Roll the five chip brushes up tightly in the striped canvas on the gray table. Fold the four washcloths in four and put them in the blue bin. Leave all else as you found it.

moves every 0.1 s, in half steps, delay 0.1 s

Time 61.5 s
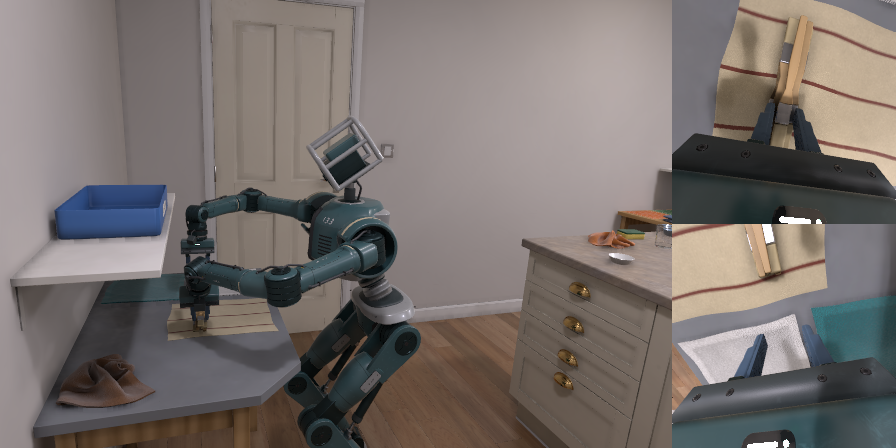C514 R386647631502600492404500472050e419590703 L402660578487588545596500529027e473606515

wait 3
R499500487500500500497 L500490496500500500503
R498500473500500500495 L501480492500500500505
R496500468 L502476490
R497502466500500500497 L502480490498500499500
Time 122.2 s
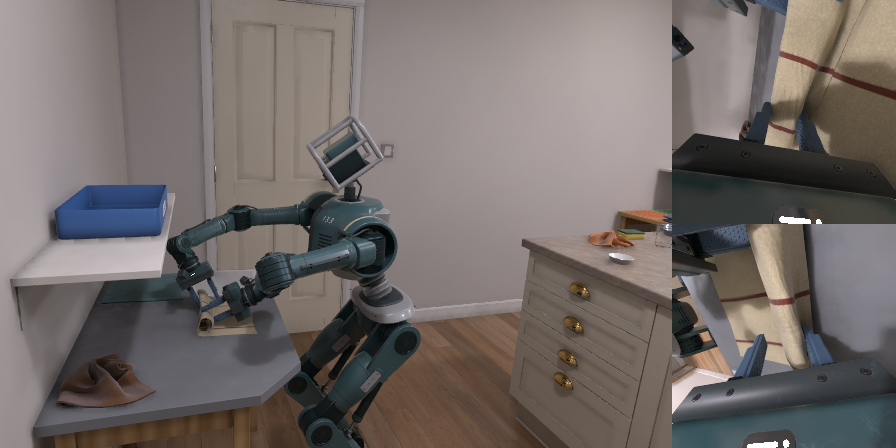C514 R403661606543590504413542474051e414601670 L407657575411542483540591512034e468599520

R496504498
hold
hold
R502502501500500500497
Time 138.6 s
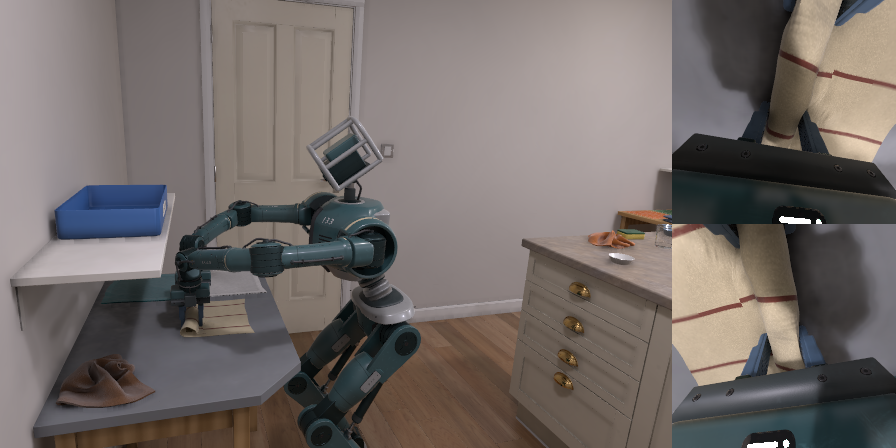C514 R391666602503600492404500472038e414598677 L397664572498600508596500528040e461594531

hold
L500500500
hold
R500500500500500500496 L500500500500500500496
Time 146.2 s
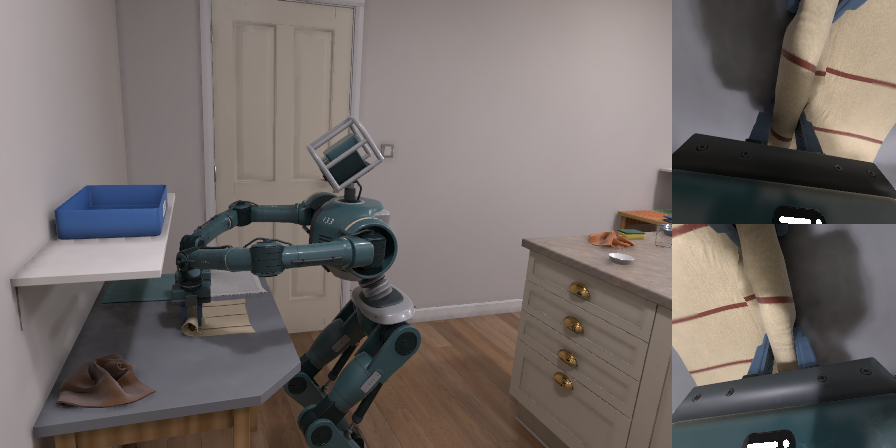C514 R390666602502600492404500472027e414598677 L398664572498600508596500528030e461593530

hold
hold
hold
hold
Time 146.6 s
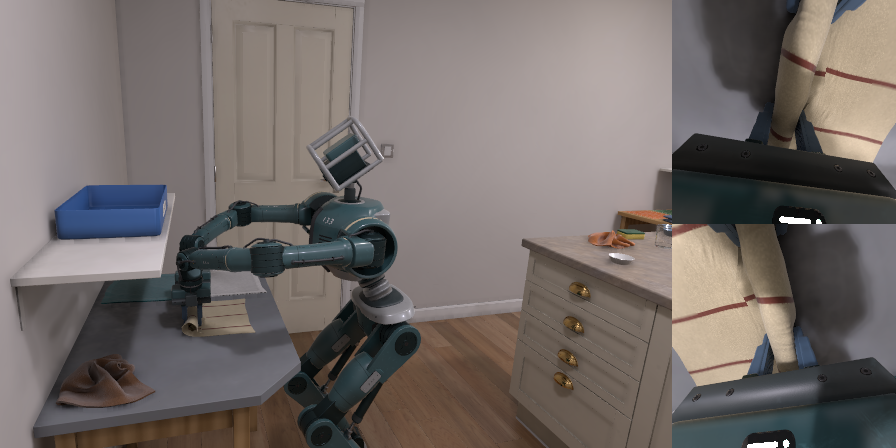C514 R390666602502600492404500472027e414598677 L398664572497600508596500528030e461593530

hold
hold
hold
hold
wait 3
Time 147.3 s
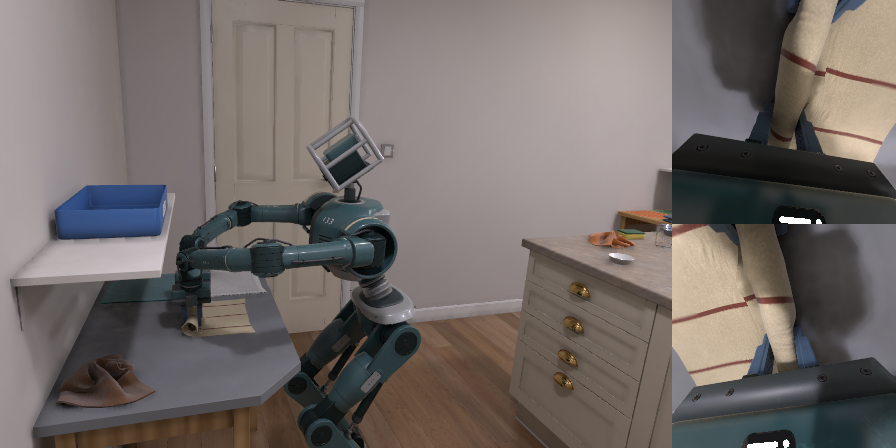C514 R390666602502600492404500472027e414598677 L398664572497600508596500528030e461593530

hold
hold
R500496500497500507500 L497500501496500509500
R500494500495500517500e500484520 L497498501494500519500
R501492498492500523500 L498496499494498524500
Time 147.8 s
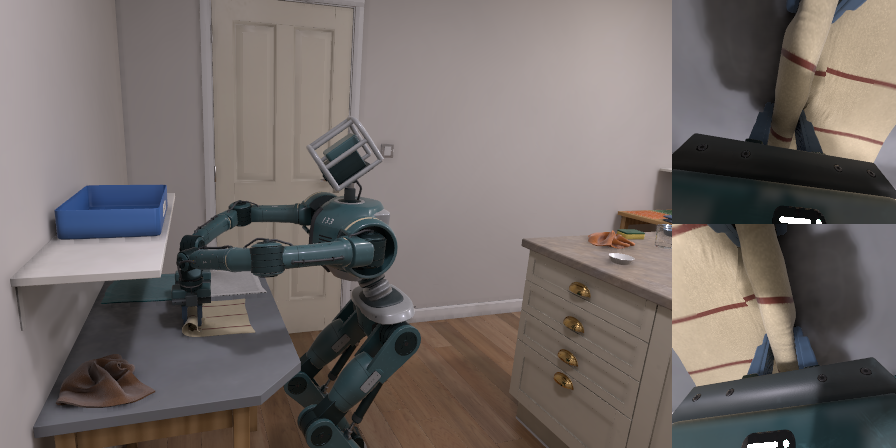C514 R390666602500600491404498472027e414598678 L398664572495600507596503528029e462593529

R501492498492500525500 L496494498494498524500
R500494500493500527497 L496494498493500527497
R499494502491500531500 L496490498490500533500e513474484
R500492500490498533497 L498490499490498533497
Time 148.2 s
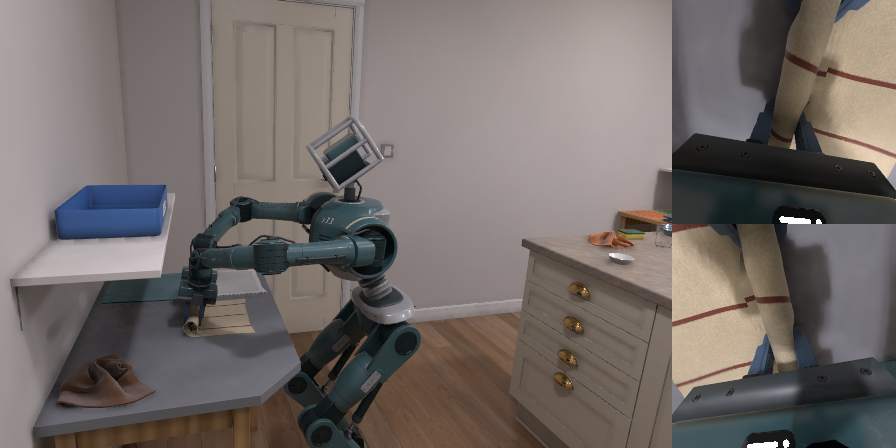C514 R390664602482597486406479473026e414595682 L397663572477597502594521527028e465590525

R499492502490500533500 L498490499490498533500
R498492499490500533497 L498492499490500533497
R498494499490500535500e501496507 L498494499490500535500
R500496500490500535497 L498494499490500535497
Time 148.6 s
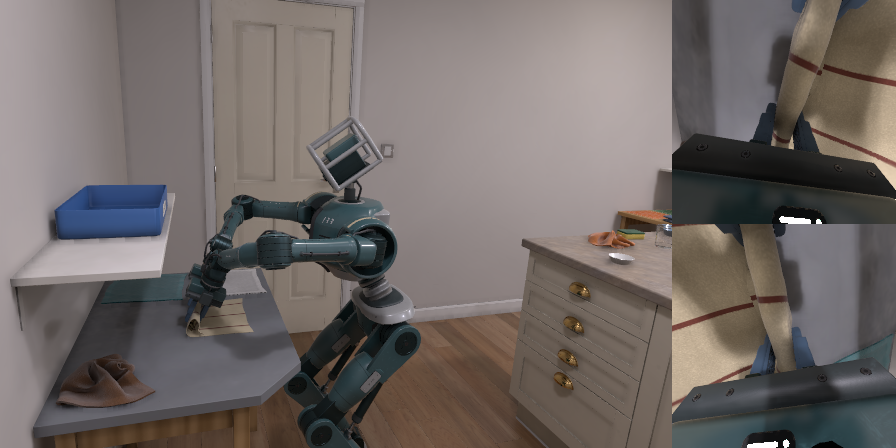C514 R390662602459589479415455475023e415594687 L397661572454589495585546525023e467585522

R497494501490500533500 L498492499490500533500
R497496501492500529497 L498494499491500531497
R497500501493500527500 L498496499492500529500
R500500500493500527500 L498498499493500527497e498516499
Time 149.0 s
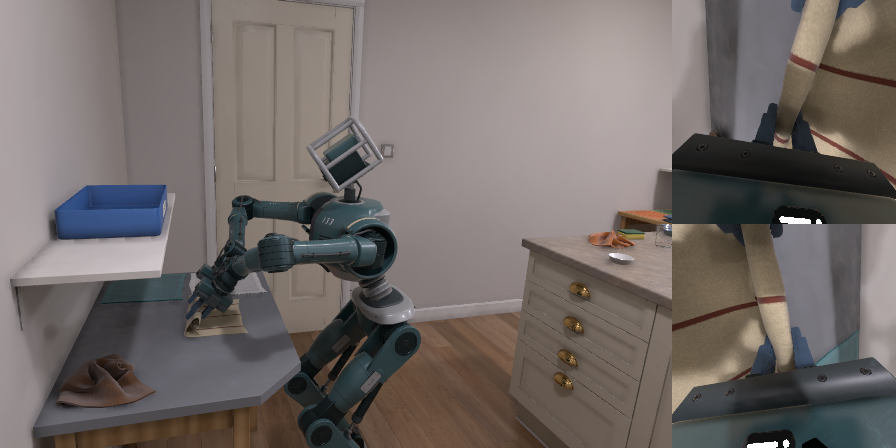C514 R390661602439575473428434479022e415596688 L397660572434575489572566521020e468587520

R500498500493500527500 L498498499493500527500
R499500502494500524500 L498498499492500525497
R498502499496500520500 L498498499493500521500
R500502500497500518500 L498498499495500517500
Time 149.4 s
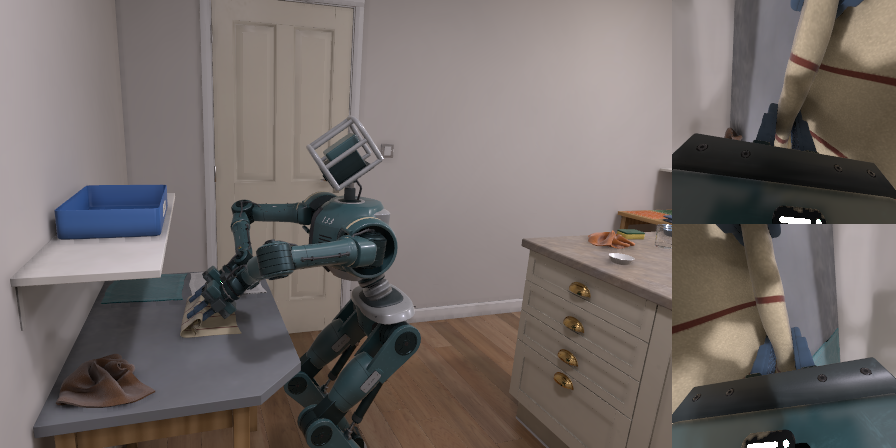C514 R390661602426560469442420483022e415600688 L397659572421560486558580516019e468591520

R500500500495500517500 L498498499497500516500
L499498502497500512500
L500498500
hold
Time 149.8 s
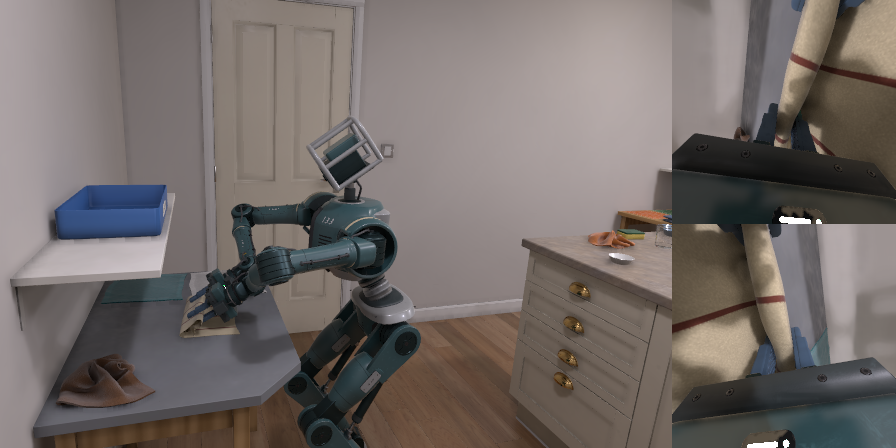C514 R389661602420550467452414486022e415603687 L397659572415550484548586514019e467595521

hold
R500498500502500501511
R500494500502500501524
R504490502502500496500
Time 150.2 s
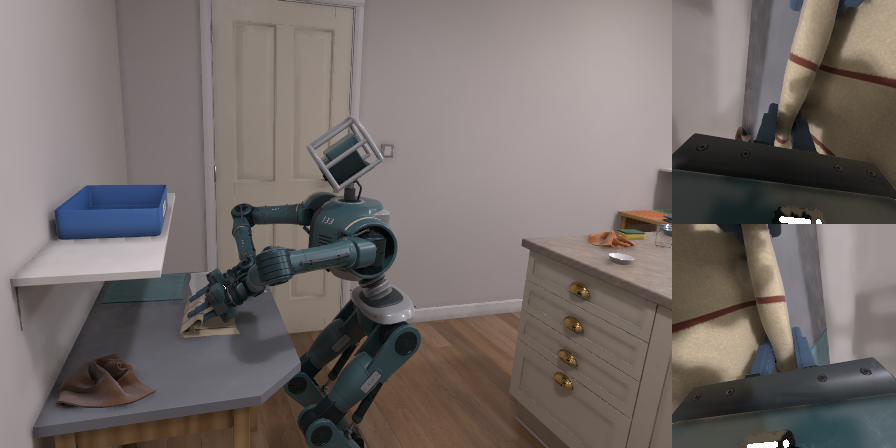C514 R389661602420550467452414486028e415603687 L397659572415550484548587513019e467595521

R510488502501500492528
R514488504503500488500
R516490504504500484523
R517494507508500477500e499468508
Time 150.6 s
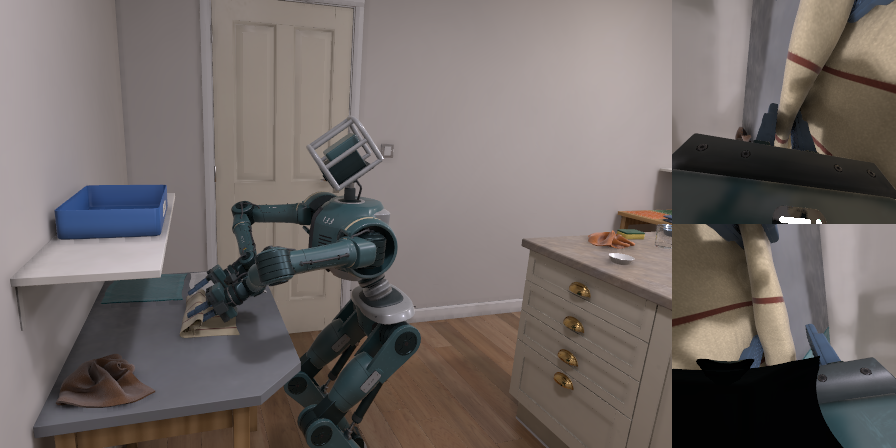C514 R392658602423556468446417484064e415601688 L397659572415550484548587514019e467595521

R516498504511498470509
R508504501510498467500
R502506501510500467503
R498508499510500467500
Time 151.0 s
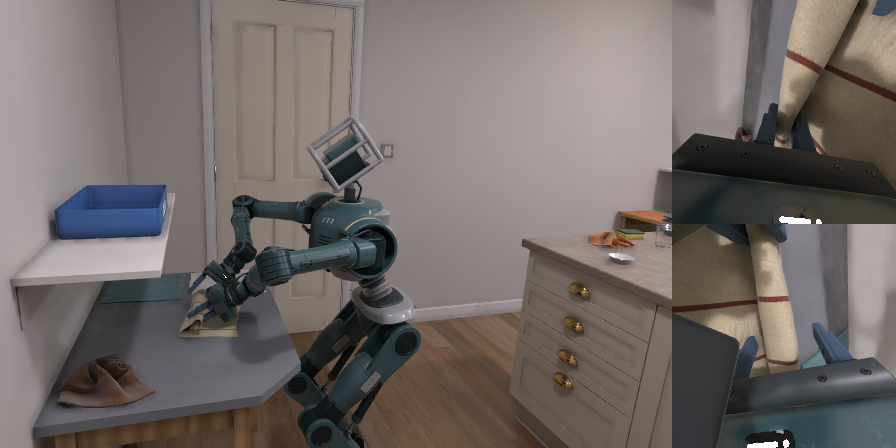C514 R394658603437573472430432479080e415595689 L397659572415550484548587514019e467595521

R499508497510500467504
R499508497510500467500
R498508499510500467500
R498510499509500469500
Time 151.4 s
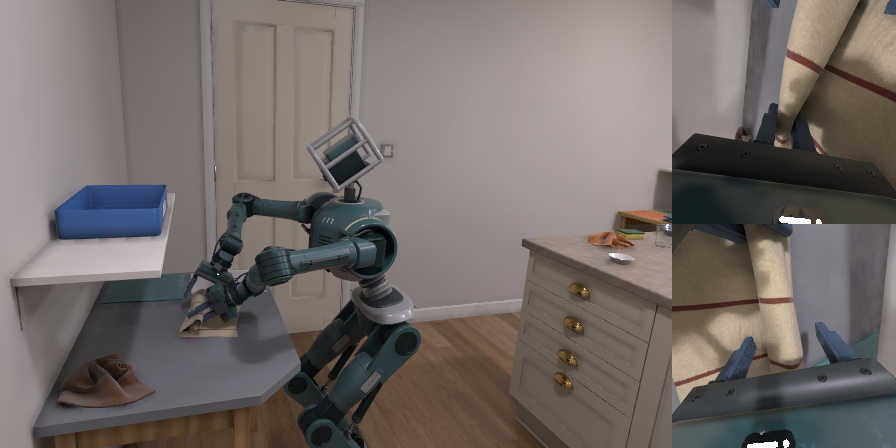C514 R394660603457588478416453475084e415592688 L397659572415550484548587514019e467595521

R498512499508500471500
R498514499508500471500
R498512499508500471500
R497512501509500473500
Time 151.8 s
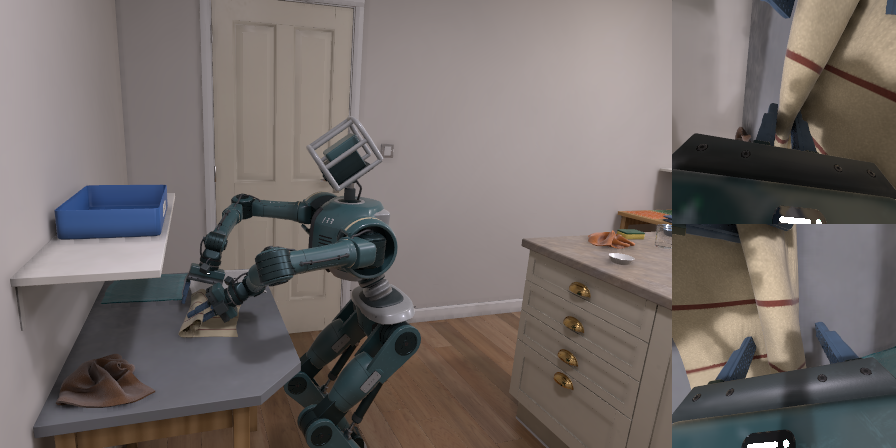C514 R393662603478596484407474473084e415593685 L397659572415550484548587514019e467595521

R498512499509498473500
R498514499509500473500
R498512499506500475500e497508471
R498506499504500484500
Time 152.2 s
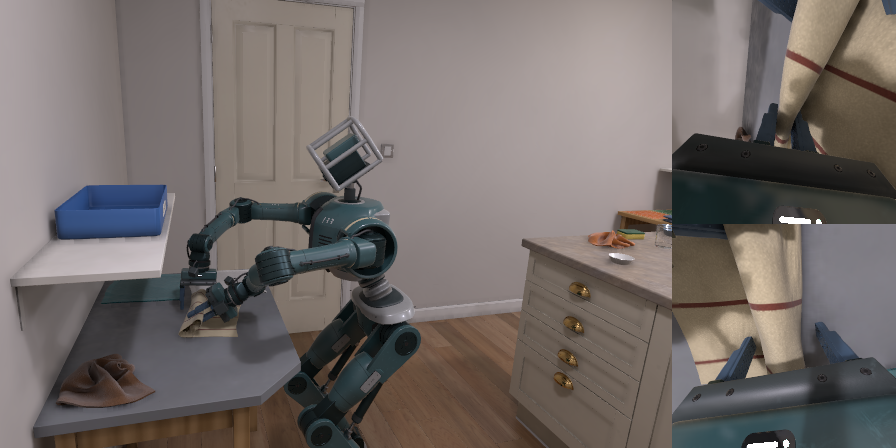C514 R393665603498600490404495472084e414596680 L397659572415550484548587514019e467595521

hold
hold
R498500499500500500497
hold
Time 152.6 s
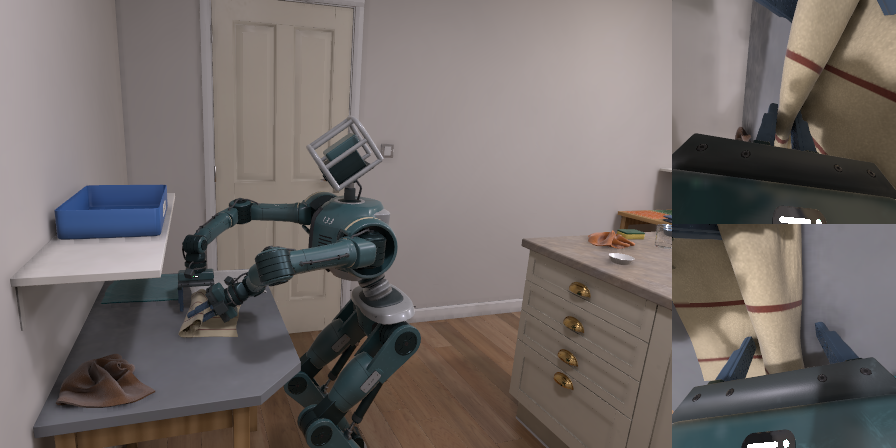C514 R393665603502600492404500471084e414596678 L397659572415550484548587514019e467595521

R496500498500500500497
R496500500
R496500500500500500497
hold
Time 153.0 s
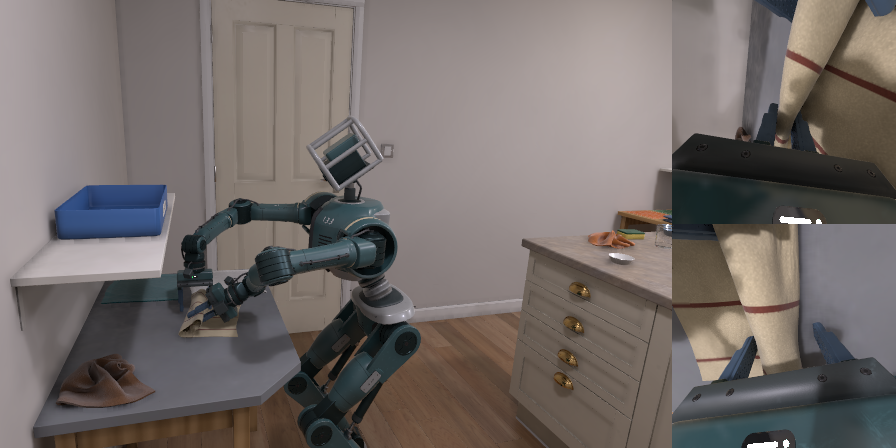C514 R392665602503600492404500471075e414596677 L397659572415550484548587514019e467595521

R498500499500500500497
R498500499
R496500498500500500497
hold
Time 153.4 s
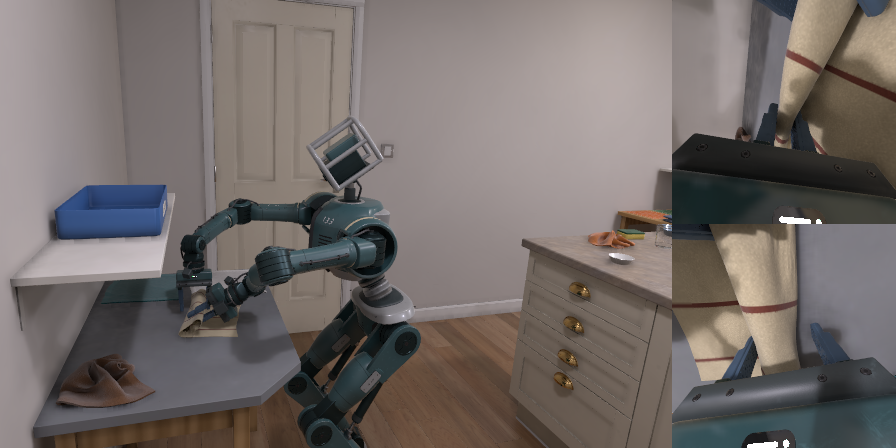C514 R391665602503600492404500472069e414596677 L397659572415550484548587514019e467595521

R498500499500500500497
R498500499
R498500499500500500497
hold
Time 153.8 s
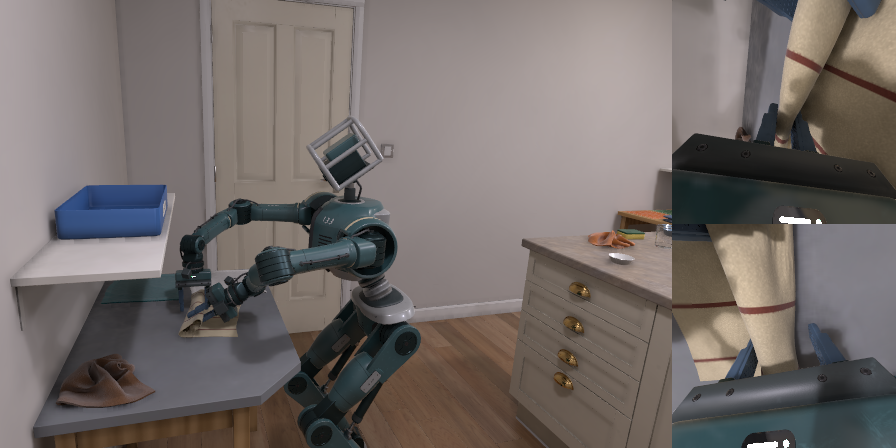C514 R391665602503600492404500471063e414596677 L397659572415550484548587514019e467595521

R500500500500500500497
hold
R500500500500500500497
hold
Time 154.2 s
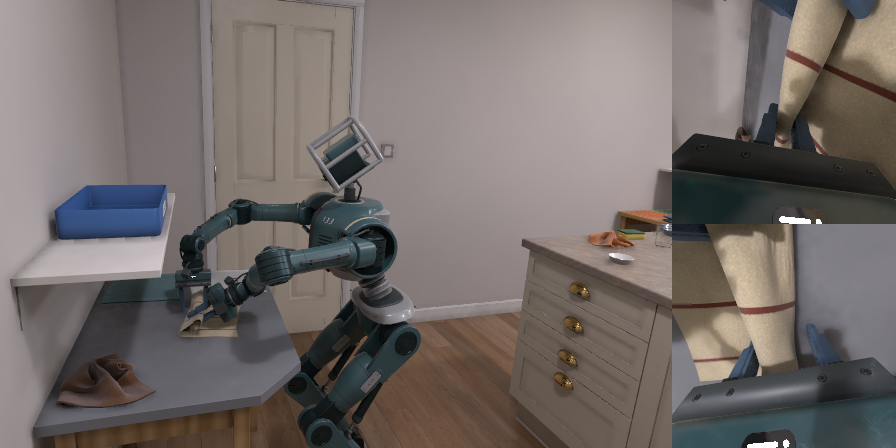C514 R391665602503600492404500471057e414597677 L397659572415550484548587514019e467595521

R500500500500500500497
hold
R500500500500500500497
hold
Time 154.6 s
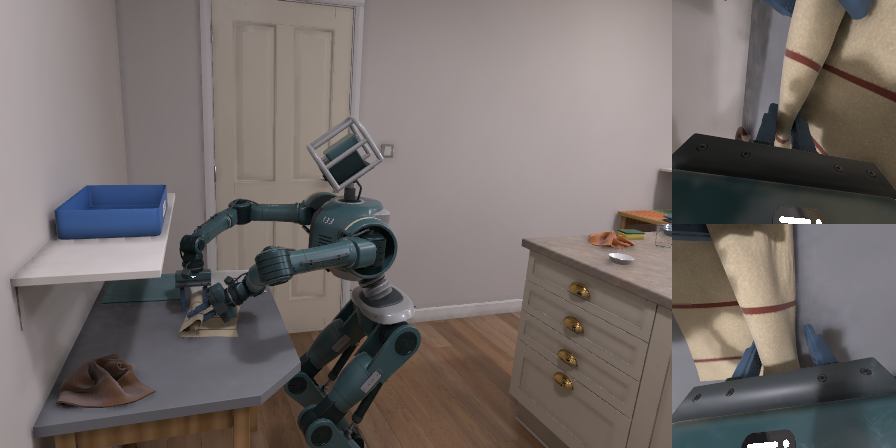C514 R391665602503600492404500471051e414597677 L397659572415550484548587514019e467595521

R500500500500500500497
L500500500500500500511
R498500499500500500497 L500498500
L500494500500500500522
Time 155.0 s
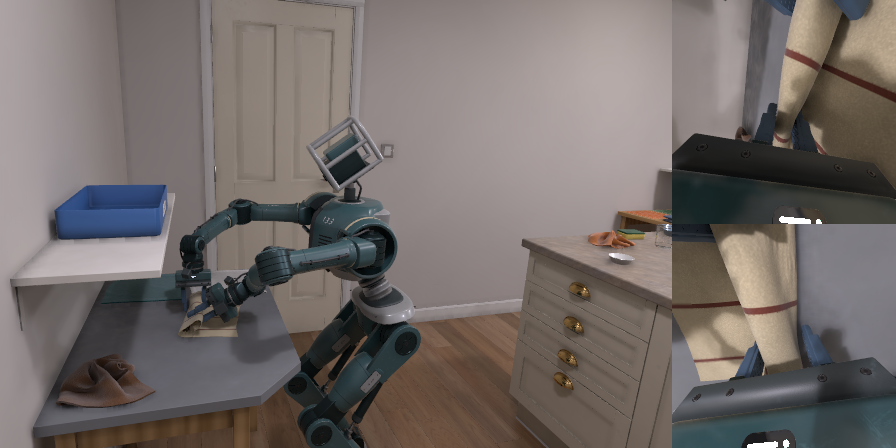C514 R391665602503600492404500471045e414597677 L397659572415550484548587514026e467595521

R500500500500500500497 L502490501501500498500
L508488501502500494519
L514488504505500489500
L516490504504500484519e503470499
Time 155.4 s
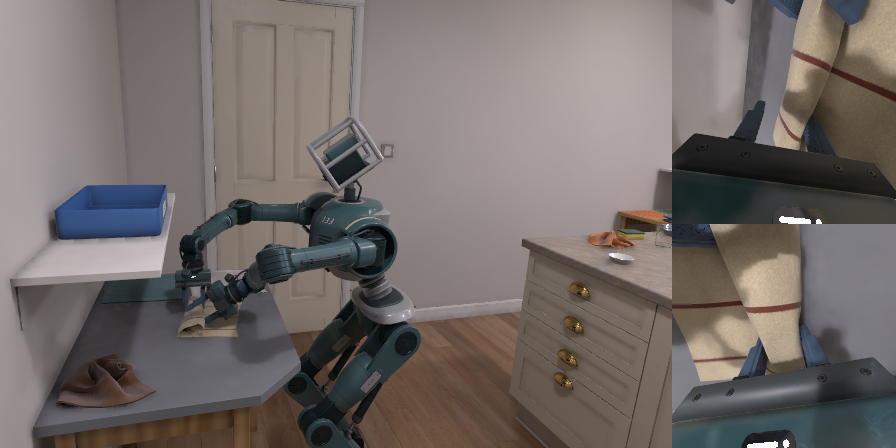C514 R391665602503600492404500471042e414597677 L398657572416552484550585515056e468593520

L516492504505500478500e505468498
R500500500 L516494504507500473509e505468498
L510500502509500469500
L500502500510500467505
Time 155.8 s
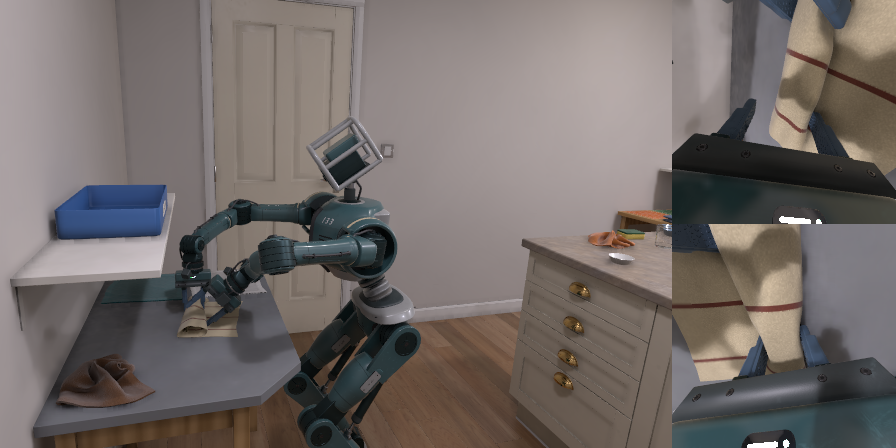C514 R391665602503600492404500471042e414597677 L401655573426567487564574519075e469587520

L496510498510500465500
L496510500510500467504
L496508498510500467500
L496508498510500467500
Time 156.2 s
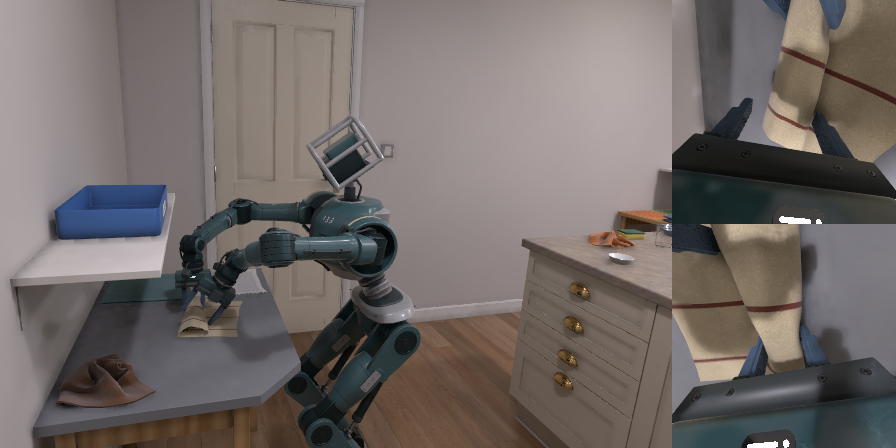C514 R391665602503600492404500471042e414596677 L400657573445583492580555523084e469583520

L498510499510500467500
L499514502509500469500
L498516499508500471500
L498514499509500473500
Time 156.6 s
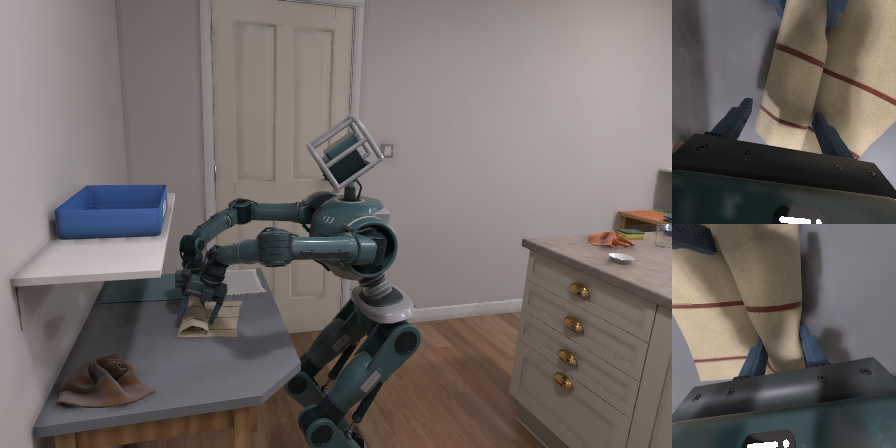C514 R391665602503600492404500471042e414596677 L400659573463593498589536526084e467584522

L498514499507500473500
L498512499508500471503
L498514499508500471500
L498512499509500473500
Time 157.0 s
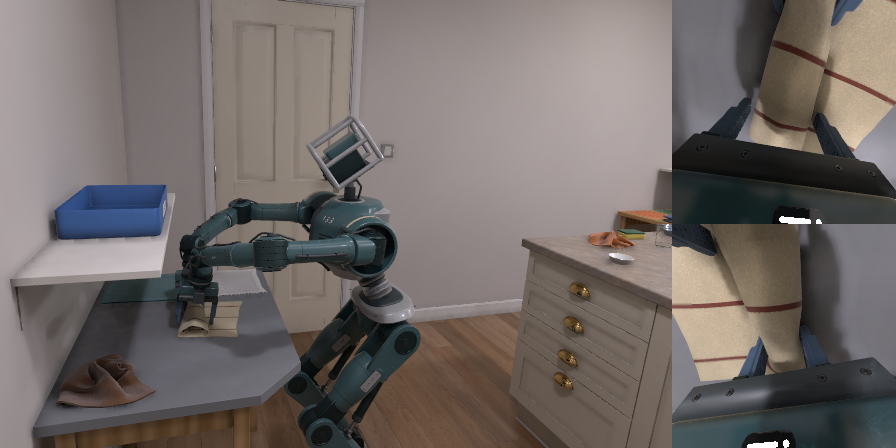C514 R391665602503600492404500471042e414596677 L399662573486599505595512528087e464588526

L499510502507500479500e489512521
hold
hold
hold
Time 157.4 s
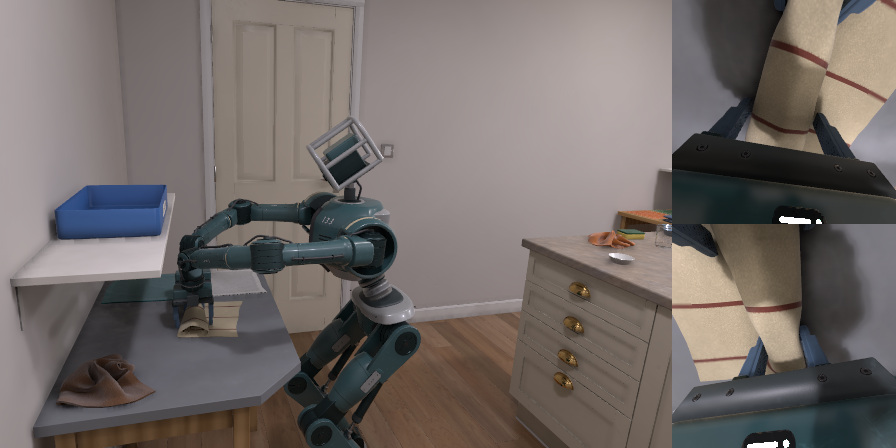C514 R391665602503600492404500471042e414597677 L399664573498600508596500528087e461591530

hold
hold
hold
hold
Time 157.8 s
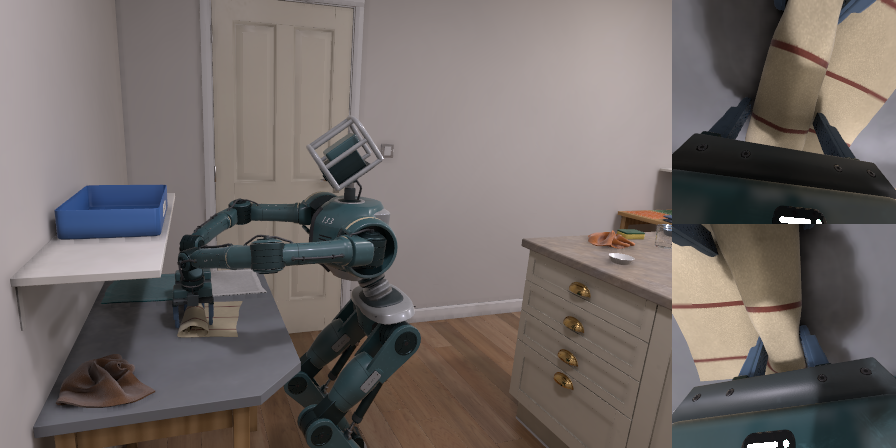C514 R391665602503600492404500471042e414596677 L399664573497600508596500528087e461591530

hold
hold
hold
hold
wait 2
